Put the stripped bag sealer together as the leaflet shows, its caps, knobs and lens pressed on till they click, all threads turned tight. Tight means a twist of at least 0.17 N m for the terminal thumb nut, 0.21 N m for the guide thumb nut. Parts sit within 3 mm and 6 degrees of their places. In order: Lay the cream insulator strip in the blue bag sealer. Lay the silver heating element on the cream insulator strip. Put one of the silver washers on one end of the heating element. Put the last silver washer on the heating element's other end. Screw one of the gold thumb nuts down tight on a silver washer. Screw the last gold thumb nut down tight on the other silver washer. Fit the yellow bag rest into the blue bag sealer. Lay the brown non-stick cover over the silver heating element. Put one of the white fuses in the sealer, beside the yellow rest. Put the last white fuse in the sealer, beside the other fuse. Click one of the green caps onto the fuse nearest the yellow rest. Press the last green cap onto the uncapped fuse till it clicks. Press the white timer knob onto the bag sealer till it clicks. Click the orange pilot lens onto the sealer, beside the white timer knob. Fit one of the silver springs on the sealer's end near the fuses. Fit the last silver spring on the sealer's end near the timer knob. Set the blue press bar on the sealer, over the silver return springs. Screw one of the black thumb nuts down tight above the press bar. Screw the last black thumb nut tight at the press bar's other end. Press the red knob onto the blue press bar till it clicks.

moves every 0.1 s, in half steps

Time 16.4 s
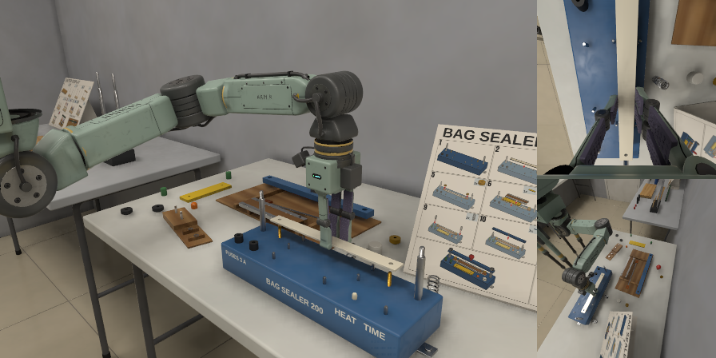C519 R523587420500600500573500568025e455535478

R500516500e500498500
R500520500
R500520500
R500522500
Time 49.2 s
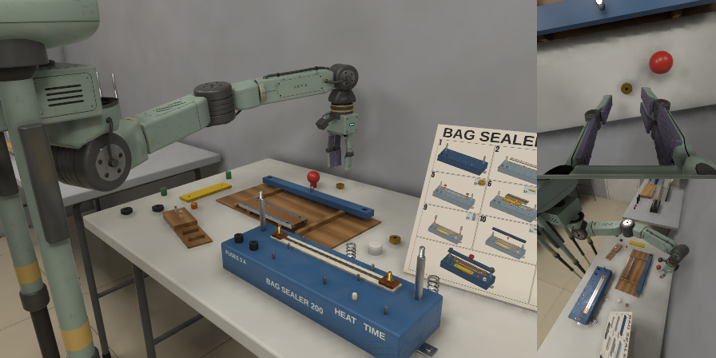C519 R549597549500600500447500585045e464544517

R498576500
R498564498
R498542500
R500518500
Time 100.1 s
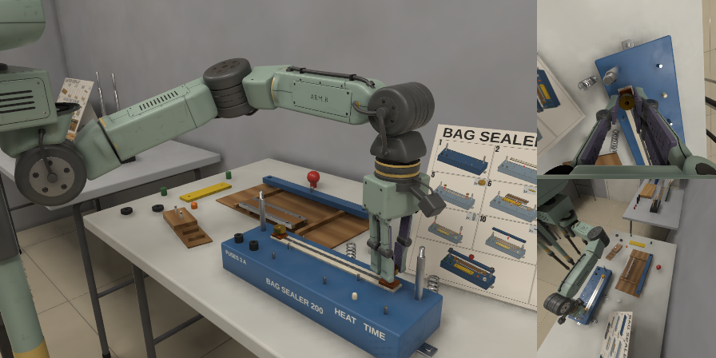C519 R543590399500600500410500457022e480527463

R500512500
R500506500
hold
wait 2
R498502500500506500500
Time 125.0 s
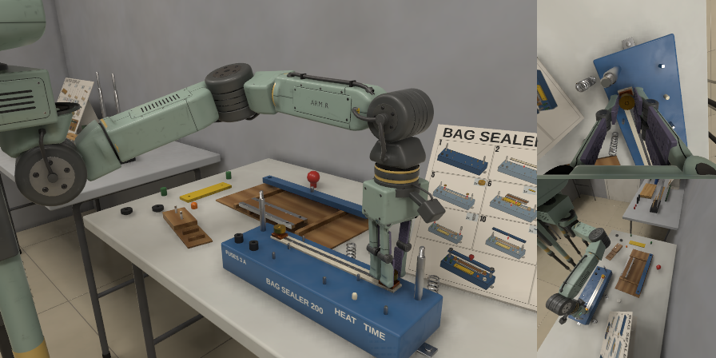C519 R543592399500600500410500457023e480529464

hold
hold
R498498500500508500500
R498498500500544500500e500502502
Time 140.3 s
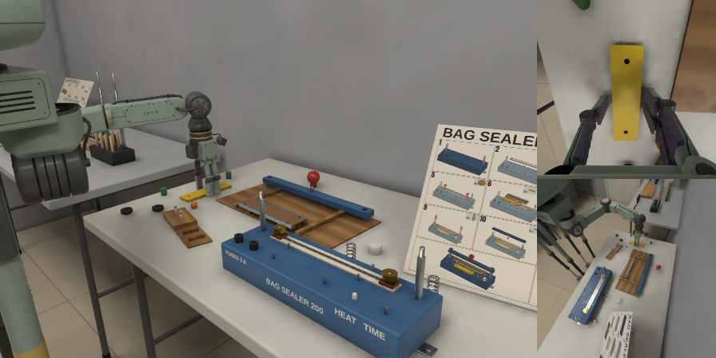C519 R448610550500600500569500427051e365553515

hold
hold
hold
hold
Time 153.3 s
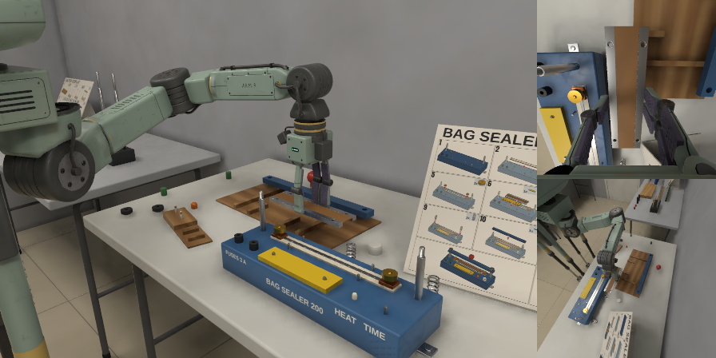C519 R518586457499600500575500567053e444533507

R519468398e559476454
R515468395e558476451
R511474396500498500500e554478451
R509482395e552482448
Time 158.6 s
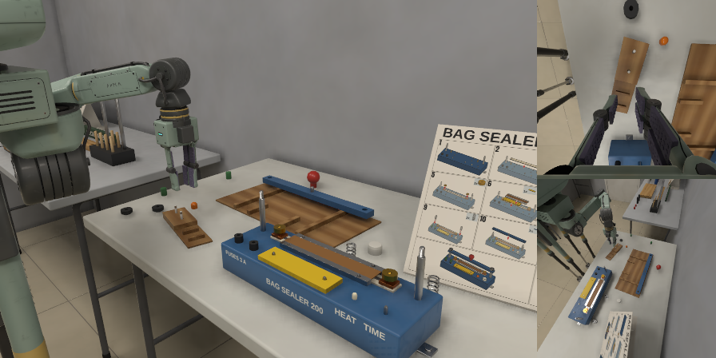C519 R443583491500600500574500568028e358538510

R468526552e456520478
R484526527
R494516509
hold
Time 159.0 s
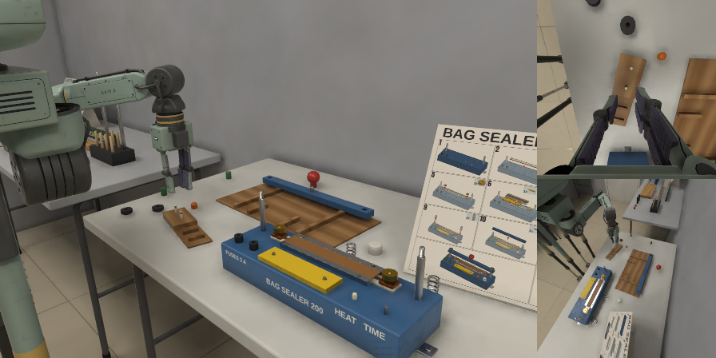C519 R440587497500600500574500568028e351541507

hold
hold
hold
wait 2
R502520498
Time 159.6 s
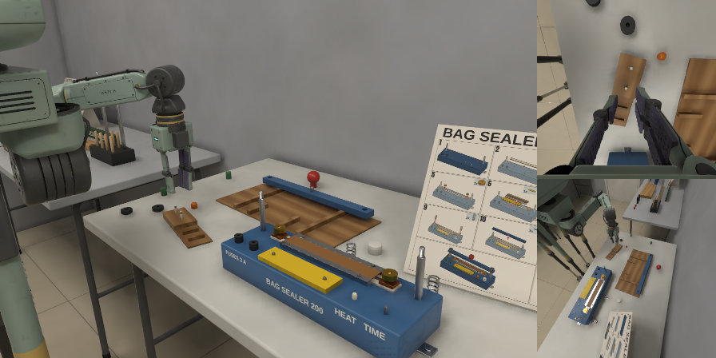C519 R440587497500600500574500568028e352541507

R503544497
R505566495
R503574495e497534503
R503562495e502524502
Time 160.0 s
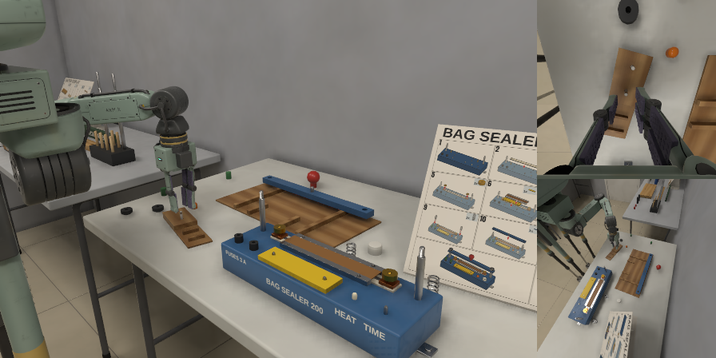C519 R441599496500600500574500567028e352547508

R500540498
R500520500
hold
hold
R500500500500500500472
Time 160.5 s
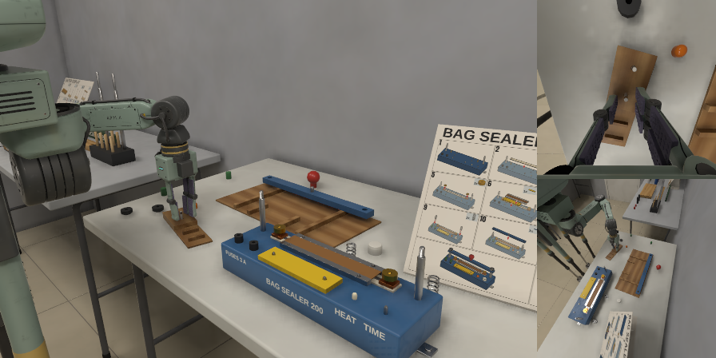C519 R441605495500600500574500568028e352550508

hold
hold
hold
hold
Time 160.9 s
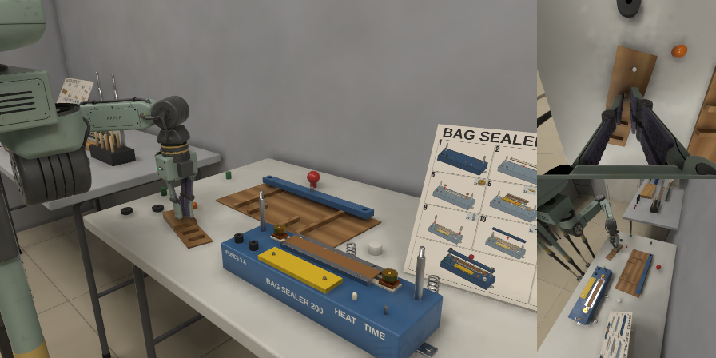C519 R441605495500600500574500568006e352550508

hold
hold
hold
hold
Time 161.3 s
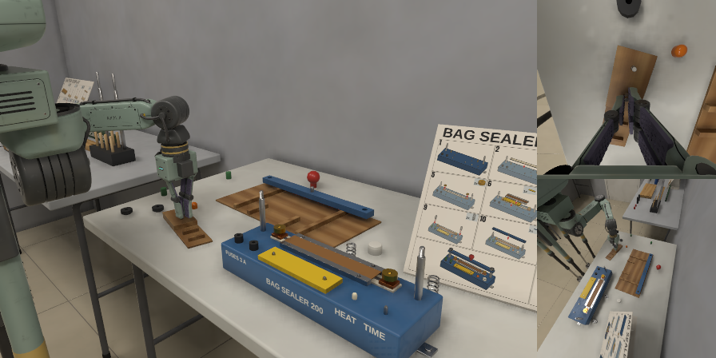C519 R441605495500600500574500568005e352550508

hold
R500480498
R506458493
R520438474
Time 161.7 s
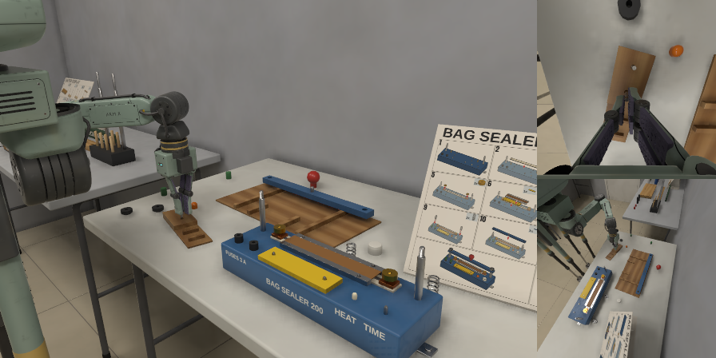C519 R441601495500600500574500568004e352548508

R537432453e552448524
R554444432e579444534
R563464418498498500500e597452536
R567478412e608456532
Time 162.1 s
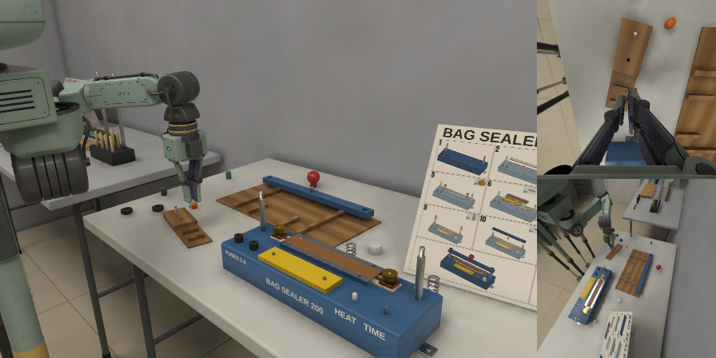C519 R451589482500600501573500568004e367537514

R567482412498498500500e613456525
R569480411e623454517
R569482413498498500500e623456507
R571482411e626456497
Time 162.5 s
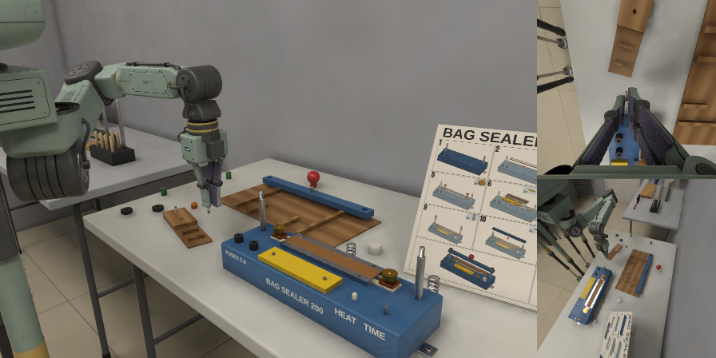C519 R465585464499600500573500569004e393527517

R569482413e631480492
R569480413e636498487
R569482411498498498500
R566486414e624498468
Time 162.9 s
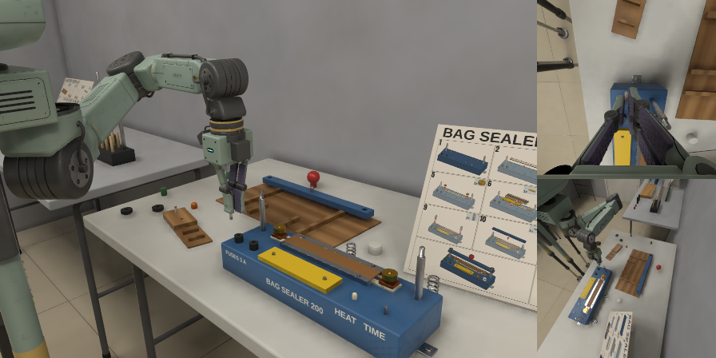C519 R479582446499600500572500569004e420524514

R561494419e616512466
R546510443e584518474
R525522469
R511518488
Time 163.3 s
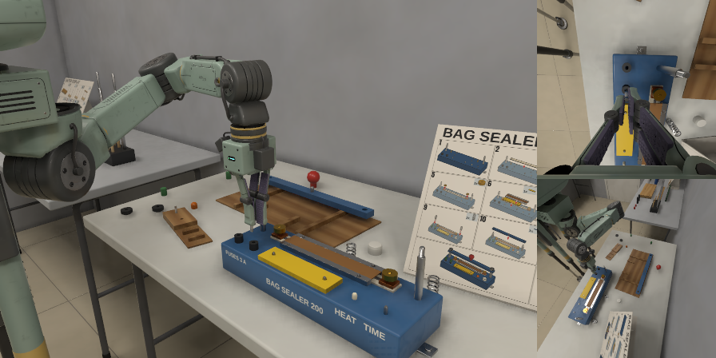C519 R488583433500600500572500570004e438526508

hold
R500500500500498500500
R500500500
R500500500
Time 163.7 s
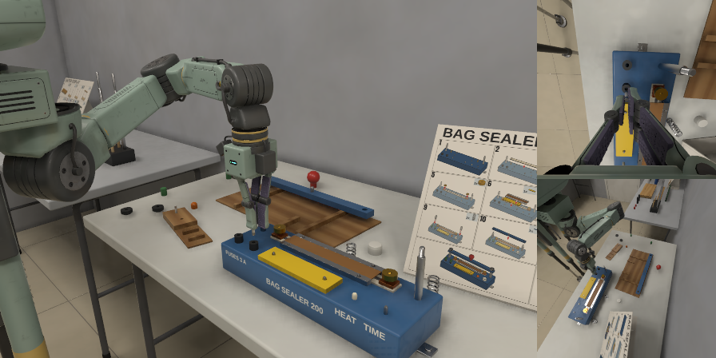C519 R489584433500600500571500570004e438526508

hold
hold
R500506500
R500512500
R500514500
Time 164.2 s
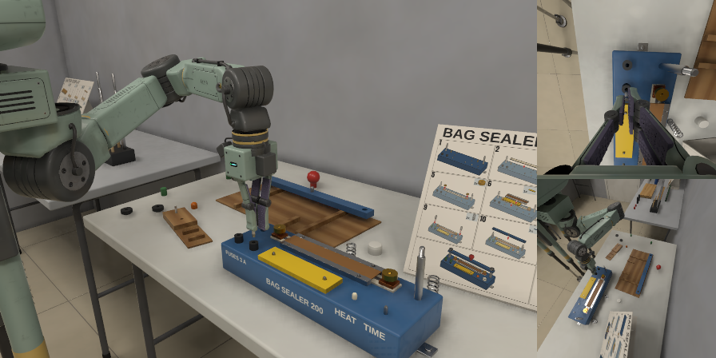C519 R489585433500600500571500570004e438526508

R500514500
hold
hold
hold
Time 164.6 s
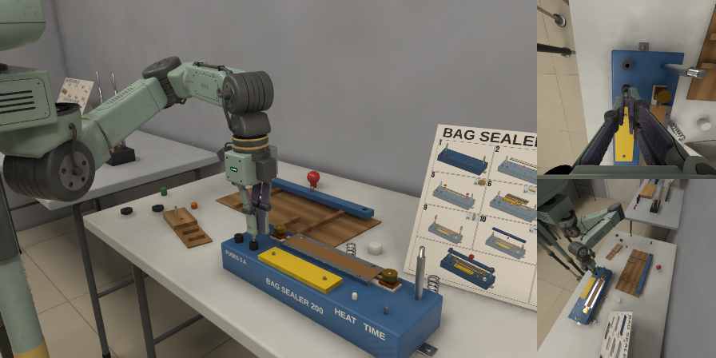C519 R489587433500600500571500570004e439527508

R500508500
R500514500
hold
R500504500
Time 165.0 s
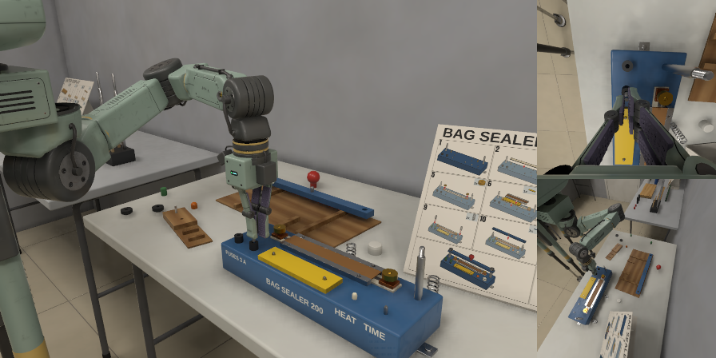C519 R489588433500600500571500570004e439528509

hold
hold
R500510500
R500518500
R500516500
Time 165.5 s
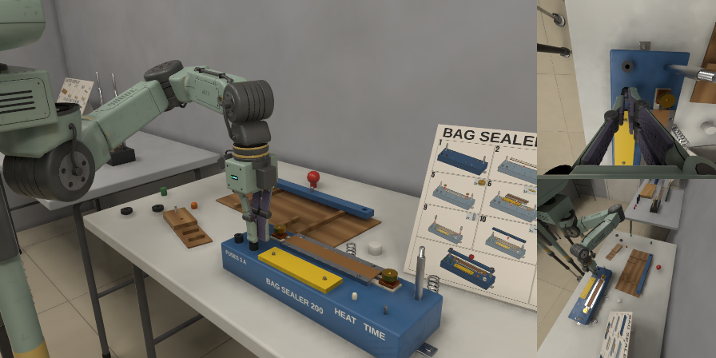C519 R489591433500600500571500570004e439529509

hold
hold
R500500500500500500511
hold
hold
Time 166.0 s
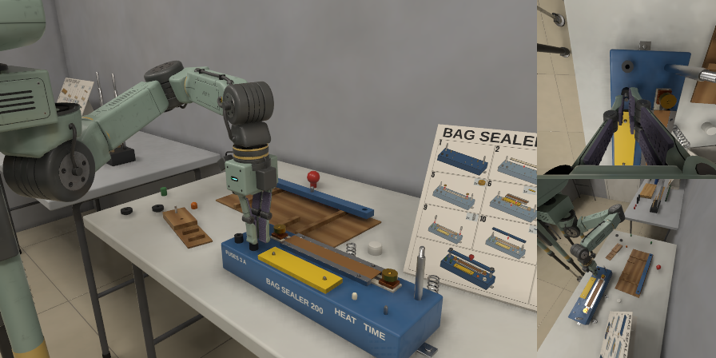C519 R489591433500600500571500570010e439530509

hold
R500498500
R500482502
R494462507500500500511
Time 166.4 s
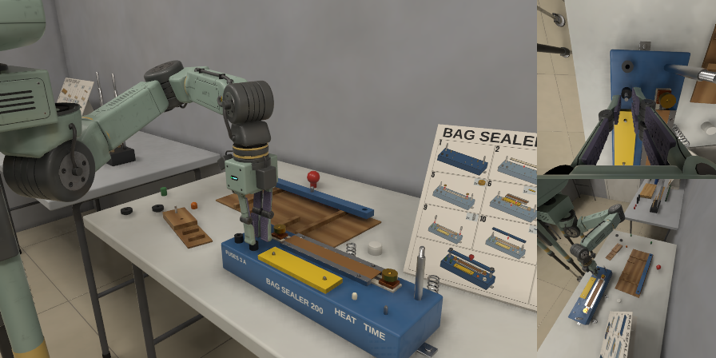C519 R489590433500600500571500570017e439529509

R480444526e459476511
R462442551
R447462572
R439488583
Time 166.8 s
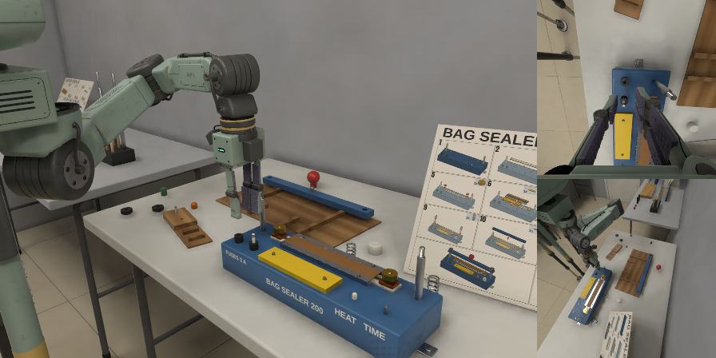C519 R482579442501600500571500570028e426527513

R433502590e382532535
R433504590e375532528
R433504590e377536518
R433506592e368522503
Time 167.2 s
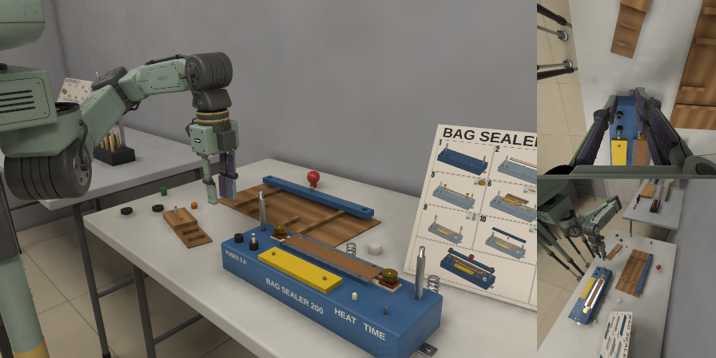C519 R470580458501600499571500570028e401534520

R433506592502498502500e363506490
R433506590e369508481
R433504590e372500469
R433504590e381506463
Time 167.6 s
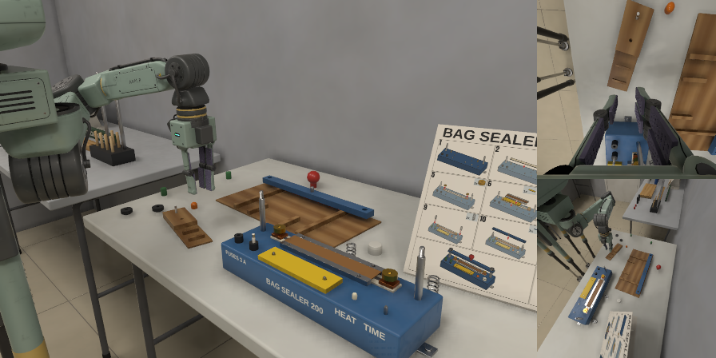C519 R455581479500600499571500571028e374536516

R433504590e389498455
R433506592500498500500e399498449
R435510588e416506453
R439516583e430508456
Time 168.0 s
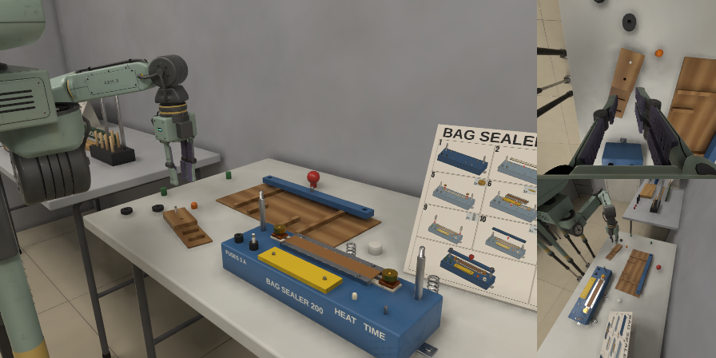C519 R441582498500600499570500572028e352537506

R456526560e451492462
R476530534e474492478
R491520512
R497508505
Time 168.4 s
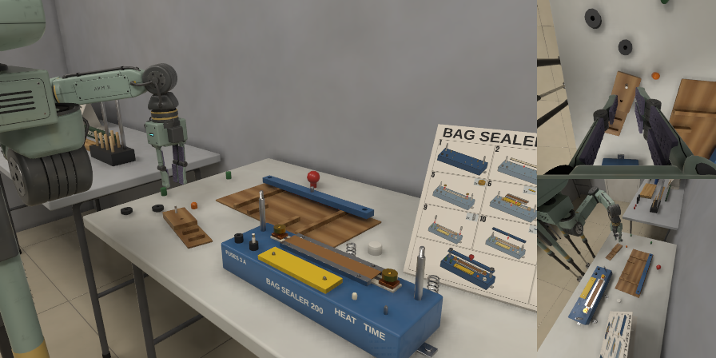C519 R435587506500600499570500572028e345537501

hold
hold
hold
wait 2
R503520497
